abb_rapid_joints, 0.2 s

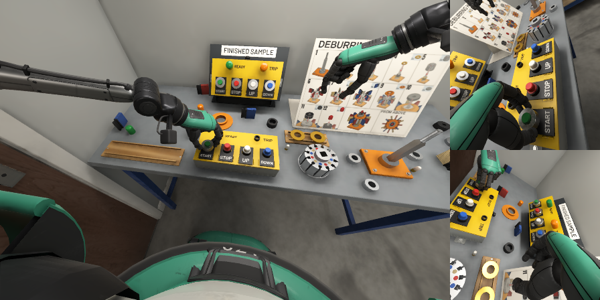R joints 92 59 -75 86 113 -73 -44, 541 -236 202, 0 1 -100, 35 93 1, 19, tips 15 23 124, 15 71 126, 6 43 74, -10 40 66, -21 40 59. L joints 129 59 -138 128 89 -28 4, 400 116 78, 0 1 -100, -50 86 1, 31, tips 16 -23 124, 24 -70 126, 6 -69 125, -10 -43 56, -22 -42 51. Torso joints 261. Base. Head 9 49. Camera 121 11 463, 56 10 -82, 15 -99 -2
T_ROB_R: MoveAbsJ [91.8,58.9,-75.0,85.8,112.7,-73.4,-44.3], vmax, fine, tool0;
T_ROB_R: g_MoveTo 18.8;
T_ROB_R: Set_thumb [14.6,23.2,124.2];
T_ROB_R: Set_index [15.0,70.8,125.8];
T_ROB_R: Set_middle [6.0,43.3,74.1];
T_ROB_R: Set_ring [-9.9,40.2,66.0];
T_ROB_R: Set_little [-21.1,39.5,59.2];
T_ROB_L: MoveAbsJ [129.1,58.7,-138.5,128.0,88.7,-28.3,4.0], vmax, fine, tool0;
T_ROB_L: g_MoveTo 31.3;
T_ROB_L: Set_thumb [15.8,-23.1,124.3];
T_ROB_L: Set_index [24.2,-69.6,125.7];
T_ROB_L: Set_middle [6.0,-69.2,124.8];
T_ROB_L: Set_ring [-10.0,-43.4,55.7];
T_ROB_L: Set_little [-21.8,-41.6,50.9];
Set_torso [260.8];
Set_base [0.0,0.0,0.0];
Set_head [8.5,49.2];

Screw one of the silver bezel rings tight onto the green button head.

T_ROB_R: MoveAbsJ [91.6,58.8,-75.1,85.5,112.7,-73.3,-44.5], vmax, fine, tool0;
T_ROB_R: g_MoveTo 19.0;
T_ROB_R: Set_thumb [14.6,23.4,124.3];
T_ROB_R: Set_index [14.8,70.4,125.7];
T_ROB_R: Set_middle [5.9,43.5,74.4];
T_ROB_R: Set_ring [-10.0,40.2,65.5];
T_ROB_R: Set_little [-20.8,39.6,59.3];
T_ROB_L: MoveAbsJ [118.4,60.0,-127.3,121.3,108.9,-35.7,-29.4], vmax, fine, tool0;
T_ROB_L: g_MoveTo 15.8;
T_ROB_L: Set_thumb [15.4,-36.3,121.3];
T_ROB_L: Set_index [23.2,-62.7,123.7];
T_ROB_L: Set_middle [6.0,-64.2,123.8];
T_ROB_L: Set_ring [-10.1,-43.7,55.5];
T_ROB_L: Set_little [-21.4,-41.5,50.9];
Set_torso [262.4];
Set_base [0.0,-0.1,0.0];
Set_head [8.5,49.1];
